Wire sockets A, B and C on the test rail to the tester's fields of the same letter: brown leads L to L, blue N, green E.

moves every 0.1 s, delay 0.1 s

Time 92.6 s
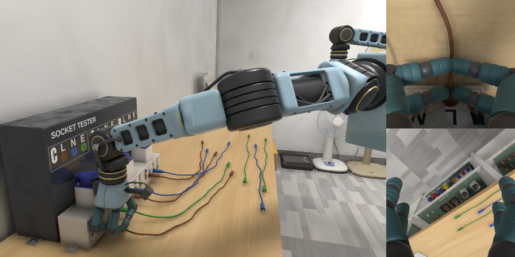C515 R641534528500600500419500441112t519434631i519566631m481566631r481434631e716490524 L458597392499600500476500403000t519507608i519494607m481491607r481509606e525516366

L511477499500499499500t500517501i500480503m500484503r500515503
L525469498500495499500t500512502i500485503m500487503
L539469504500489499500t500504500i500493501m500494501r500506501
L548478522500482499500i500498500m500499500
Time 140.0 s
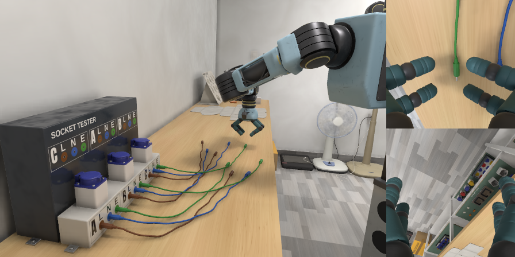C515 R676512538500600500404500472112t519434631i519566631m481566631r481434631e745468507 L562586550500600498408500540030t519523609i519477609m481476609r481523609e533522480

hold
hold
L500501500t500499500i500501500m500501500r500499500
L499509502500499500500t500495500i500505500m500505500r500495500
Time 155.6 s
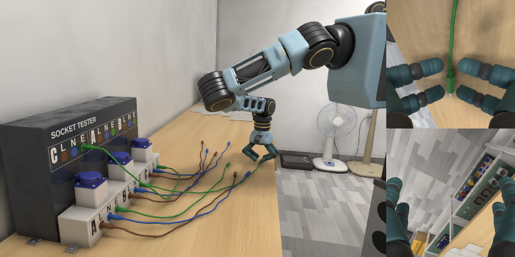C515 R676512538500600500404500472112t519434631i519566631m481566631r481434631e745468507 L566599503500600499409500542011t519514607i519487606m481487606r481513606e518523448

L500509499
L500504499r500506504
Lt500502502m500496503r500504503
Lt500502502i500497502m500496503r500504503
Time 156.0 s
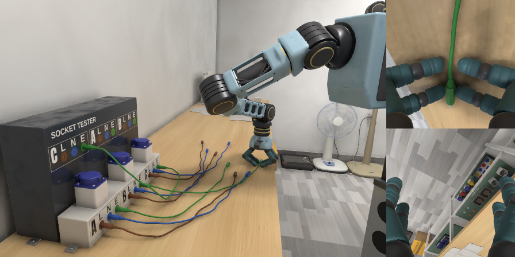C515 R676512538500600500404500472112t519434631i519566631m481566631r481434631e745468507 L566603503500600499409500542013t519515608i519486608m481486607r481514607e519525448

Lt500502502m500496503r500504503
Lt500497501i500503501m500503502r500497502
Lt500496501i500504501
Lm500504501r500496501
L500502499t500495501i500505501m500504501r500496501
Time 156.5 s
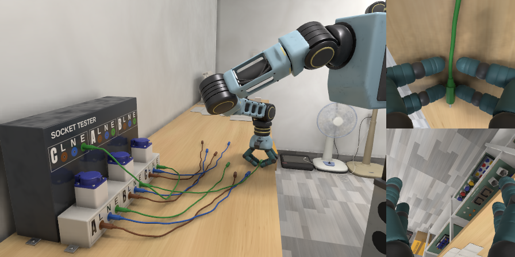C515 R676512538500600500404500472112t519434631i519566631m481566631r481434631e745468507 L566603503500600499409500542009t519512609i519487609m481487608r481513608e519525448

Lt500495500i500505500m500499500r500501500
Lt500495500i500505500
L500502499t500495500i500505500
Lt500495501i500505501m500499501r500501501
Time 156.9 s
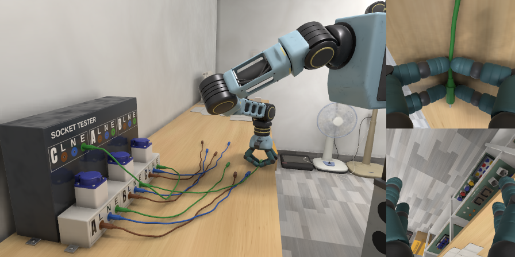C515 R676512538500600500404500472112t519434631i519566631m481566631r481434631e745468507 L566603503500600499409500542000t519507609i519492609m481487608r481513608e519525448

Lt500495500i500505500
Lt500498499i500504498m500503499r500497499
Lt500494495i500509493m500510495r500490495
L500502499t500491492i500514488m500514490r500486490
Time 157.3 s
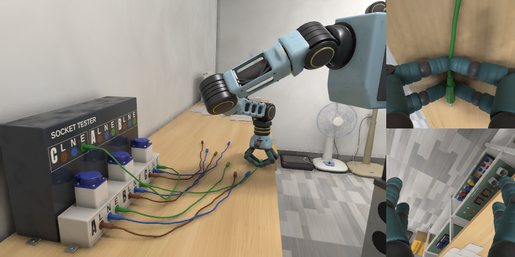C515 R676512538500600500404500472112t519434631i519566631m481566631r481434631e745468507 L566603503500600499409500542000t519506610i519492610m481487609r481513609e519525448

Lt500491492i500515488m500514490r500487490
hold
Li500514489m500512491r500488491
hold
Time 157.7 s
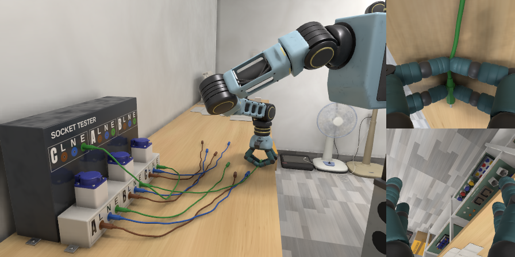C515 R676512538500600500404500472112t519434631i519566631m481566631r481434631e745468507 L567603503500600499409500542000t519505609i519493609m481490608r481510607e519525448

hold
L497490498
L493480497500499500500
L482471495500494500500
L470467492500488500500
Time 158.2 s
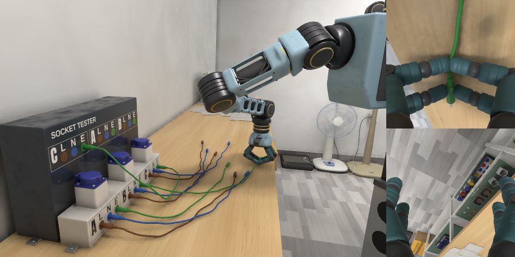C515 R676512538500600500404500472112t519434631i519566631m481566631r481434631e745468507 L565599503500600499409500541000t519505609i519493609m481490608r481510607e518523448

L455466488500480500500
L445466485500474500500
L438467484500469500500
L436468484500466500500
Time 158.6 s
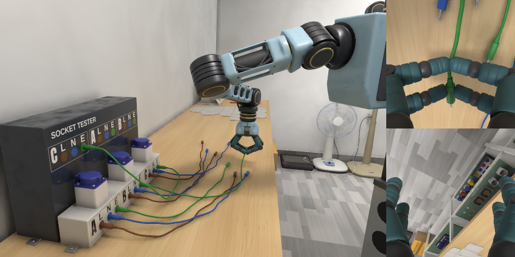C515 R676512538500600500404500472112t519434631i519566631m481566631r481434631e745468507 L549587499500600499401500517000t519505609i519493609m481490608r481510607e513511438

L436468484500463500500
L436468483500461501500
L436468483500460501500
L436468483500459501500
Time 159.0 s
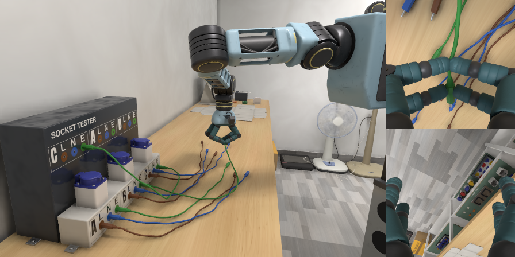C515 R676512538500600500404500472112t519434631i519566631m481566631r481434631e745468507 L526576493500600500404500472000t519505609i519493609m481490608r481510607e511494425

L436468484500460500500
L437468484500460501500
L437468483500462501500
L437468483500464501500
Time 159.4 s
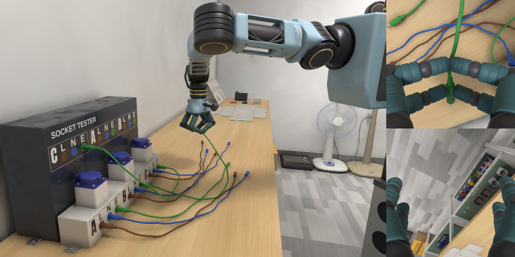C515 R676511538500600500404500472112t519434631i519566631m481566631r481434631e745468507 L504565488500600500429500430000t519505609i519493609m481490608r481510607e513484417

L438470484500467501500e502498495
L439475486500471501500e499505501
L445485489500477501500e496511507
L453496493500483501500
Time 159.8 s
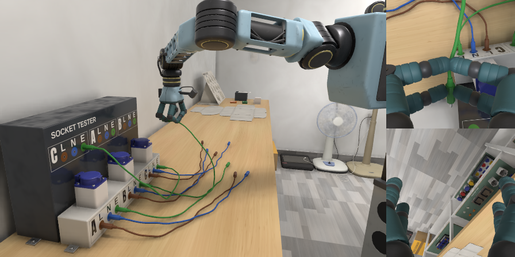C515 R676511538500600500404500472112t519434631i519566631m481566631r481434631e745468507 L481555483500600500461501408000t519505609i519493609m481490608r481510607e514482415

L466505497499490501500
L478510500
L490508501
hold
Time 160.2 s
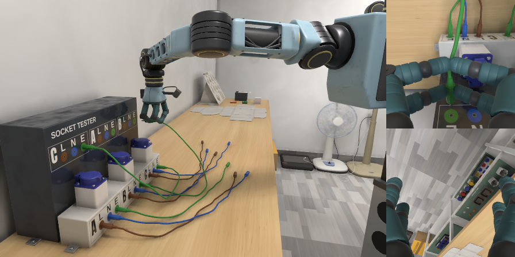C515 R676511538500600500404500472112t519434631i519566631m481566631r481434631e745468507 L469557482500600500473500404000t519505609i519493609m481490608r481510607e512486420

hold
hold
hold
hold
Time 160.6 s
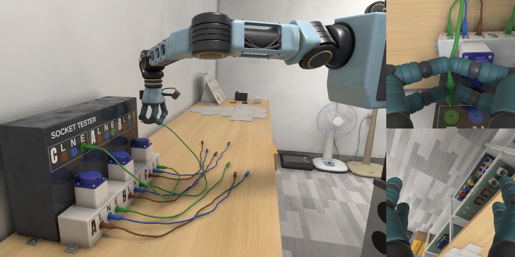C515 R676511538500600500404500472112t519434631i519566631m481566631r481434631e745468507 L469557482500600500473499404000t519505609i519493609m481490608r481510607e512487420

hold
hold
L502499500
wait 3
L497498500
L492498501501500499500
L489498501
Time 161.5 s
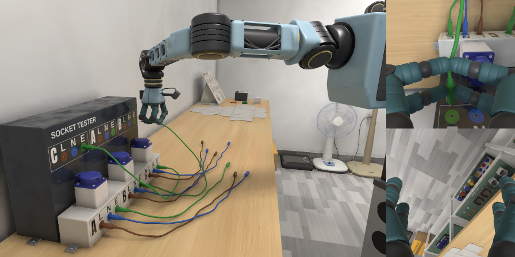C515 R676511538500600500404500472112t519434631i519566631m481566631r481434631e745468507 L468557482500600500473499404000t519505609i519493609m481490608r481510607e512487421

L488498502
L491499501
L494499501
L495499501
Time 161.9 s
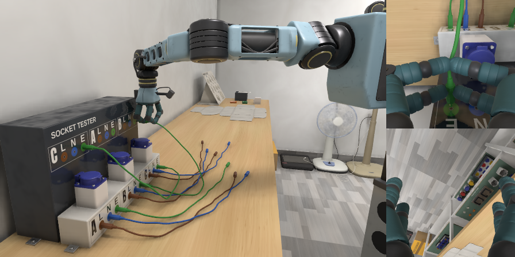C515 R676511538500600500404500472112t519434631i519566631m481566631r481434631e745468507 L464557483501600500473501404000t519505609i519493609m481490608r481510607e511490423

L495499501
L496499501
L497499500
hold
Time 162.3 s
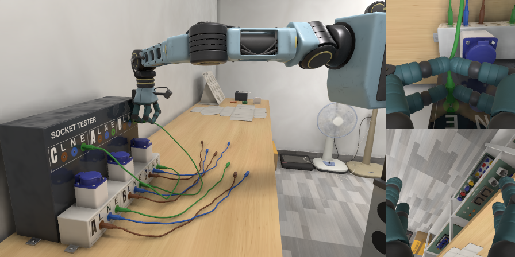C515 R676511538500600500404500472112t519434631i519566631m481566631r481434631e745468507 L462557484501600500473501404000t519505609i519493609m481490608r481510608e511492425

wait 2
Lt500490491i500516486m500514488r500486489
L499500500t500486487i500521478m500520481r500481482
L498500500t500486486i500522477m500521480r500480481
L496500500r500480480
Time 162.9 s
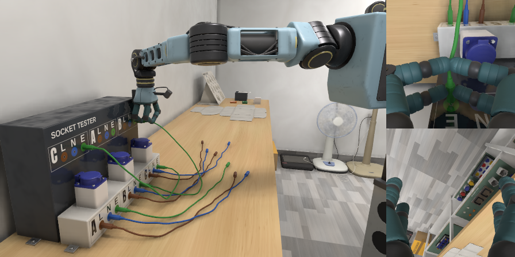C515 R676512538500600500404500472112t519434631i519566631m481566631r481434631e745468507 L462557484500600500473500404000t519505608i519493609m481490608r481510607e511492425

L494501501t500486486
L493502501i500521476
L493502501t500486487i500521478m500519481r500481482
L493501501i500521477m500519481r500481481
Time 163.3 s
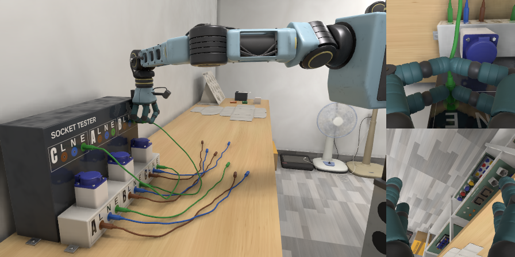C515 R676512538500600500404500472112t519434631i519566631m481566631r481434631e745468507 L461557484500600500473500404000t519505608i519494609m481491607r481509607e511493427

L492502501t500486486i500522476
L491502502
L491502502
L492502501
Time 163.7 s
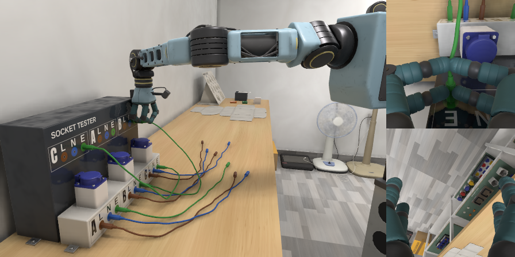C515 R677512538500600500404500472112t519434631i519566631m481566631r481434631e745468507 L460557484500600501473500404000t519505608i519494609m481491607r481509607e511494428

hold
L494502501
L497502500
L501502499
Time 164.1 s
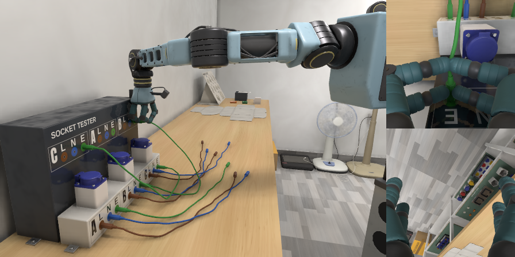C515 R677512538500600500404500472112t519434631i519566631m481566631r481434631e745468507 L460557484500600500473500404000t519505608i519494609m481491607r481509607e511494428

L503501498
L505501498
L502501499
L499502500
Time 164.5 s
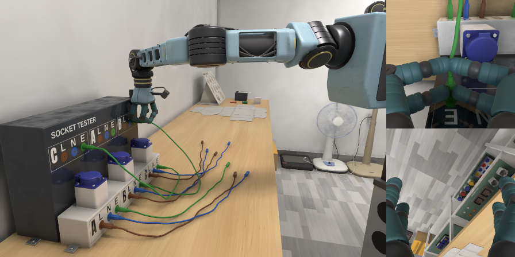C515 R676512538500600500404500472112t519434631i519566631m481566631r481434631e745468507 L460557484500600501473500404000t519505608i519494609m481491607r481509607e511493427

hold
hold
hold
hold
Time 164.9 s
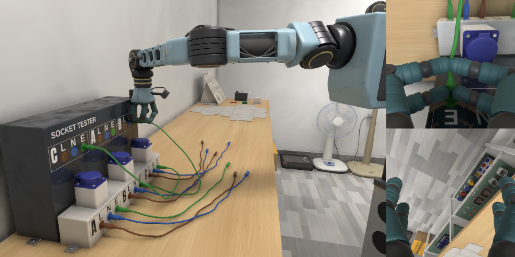C515 R676512538500600500404500472112t519434631i519566631m481566631r481434631e745468507 L460557484500600501473500404000t519505608i519494609m481491607r481509607e511494427

L500502499t500488488i500519479m500517483r500483483
L501500499t500499495i500507490m500506493r500493493
L503491499t500513500i500490498m500492500r500508500
L508480498500501499500t500518501i500483500m500486502r500514502
L521472497500505499500t500518503i500481502m500484504r500516503
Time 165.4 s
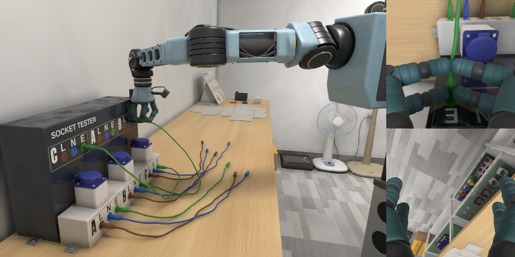C515 R676512538500600500404500472112t519434631i519566631m481566631r481434631e745468507 L460556484500600500473500404003t519511607i519491606m481489606r481511606e511493427

L536472497500510500500t500509502i500488503m500489503r500510503
L549486510500516500500i500495501m500495501r500504501
L556503526500521499500m500499500
L556518541499525498500
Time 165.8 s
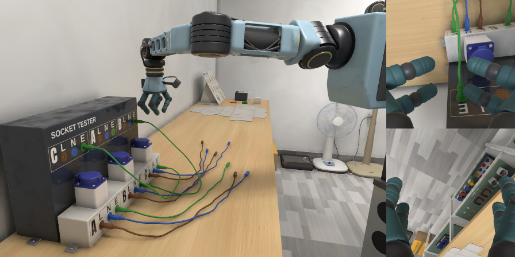C515 R676511537500600500404500472112t519434631i519566631m481566631r481434631e745468507 L472548486500600500460500408031t519524609i519477609m481476609r481523609e512487421

L553525549499528498500
L551527552500530499500
L551527551501531499500
L552526550501532499500
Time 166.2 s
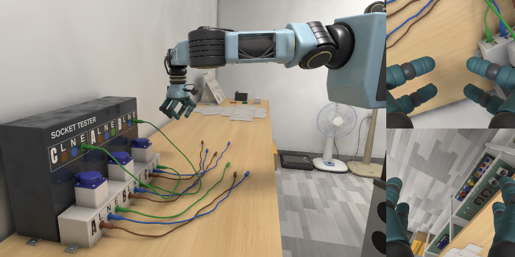C515 R676512538501600500404500472112t519434631i519566631m481566631r481434631e745468507 L491557503501600499432500427031t519523609i519477609m481476609r481523609e511494428

L552526550501533499500
L551527551501533500500
L550528551501533500500e512530550
L550527551500532500500e516525551
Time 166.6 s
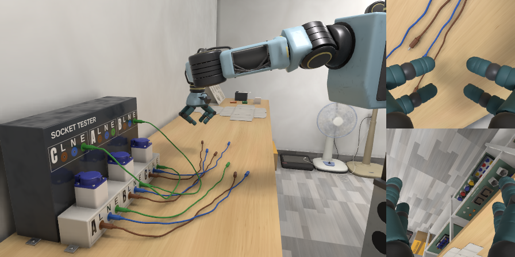C515 R676511538500600500404500472112t519434631i519566631m481566631r481434631e745468507 L508567521502600499409501459031t519523609i519477609m481476609r481523609e512506443

L550526551500531500500e521523553
L550526551501529500500
L550526550501527500500
L547525546501523501500
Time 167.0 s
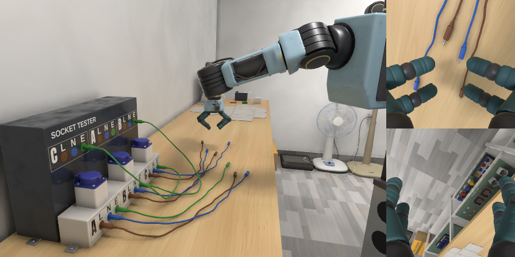C515 R676512538500600500404500472112t519434631i519566631m481566631r481434631e745468507 L526576539502600498400502496031t519523609i519477609m481476609r481523609e518515462

L542522541501520501500
L534518533501515501500
L525514525501510500500
L515508515501505500500
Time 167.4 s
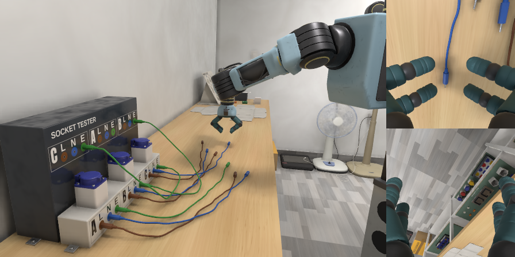C515 R676512538500600500404500472112t519434631i519566631m481566631r481434631e745468507 L540584554500600497402501519031t519523609i519477609m481476609r481523609e530520478

hold
hold
hold
hold
